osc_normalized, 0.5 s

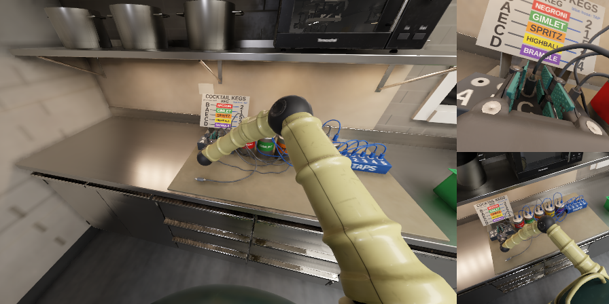R 963 193 108, 100 -7 -1, -7 -100 -2, 28. Base. Camera 137 11 603, 80 10 -60, 13 -99 0

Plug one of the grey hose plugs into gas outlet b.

[-0.173, 0.012, 0.010, 0.012, 0.016, 0.021, 0.48, 0.000, 0.000, 0.000]
